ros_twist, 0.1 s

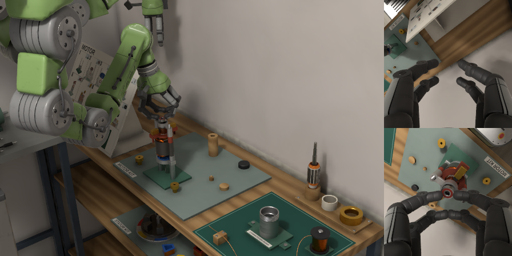R 454 -43 204, 23 -8 -97, -57 80 -20, 15, tips 18 -15 131, 18 16 131, -18 6 131, -18 -7 130. L 607 224 336, 0 -1 -100, 58 81 0, 33, tips 18 25 146, 18 -24 146, -18 -25 147, -18 24 147. Base. Camera -329 -1300 927, 51 73 -46, 81 -59 -5

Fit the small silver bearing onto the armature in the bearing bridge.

right_twist: {linear: {x: 0.001, y: -0.002, z: -0.004}, angular: {x: -0.01, y: -0.04, z: 0.00}}
right_gripper: {position: 0.000}
right_thumb: {thumb_x: 0.000, thumb_y: 0.000, thumb_z: 0.000}
right_index: {index_x: 0.000, index_y: 0.000, index_z: 0.000}
right_middle: {middle_x: 0.000, middle_y: 0.000, middle_z: 0.000}
right_ring: {ring_x: 0.000, ring_y: 0.000, ring_z: 0.000}
left_twist: {linear: {x: 0.000, y: 0.000, z: 0.000}, angular: {x: 0.00, y: 0.00, z: 0.00}}
left_gripper: {position: 0.033}
left_thumb: {thumb_x: 0.000, thumb_y: 0.000, thumb_z: 0.000}
left_index: {index_x: 0.000, index_y: 0.000, index_z: 0.000}
left_middle: {middle_x: 0.000, middle_y: 0.000, middle_z: 0.000}
left_ring: {ring_x: 0.000, ring_y: 0.000, ring_z: 0.000}
cmd_vel: {linear: {x: 0.000, y: 0.000}, angular: {z: 0.00}}
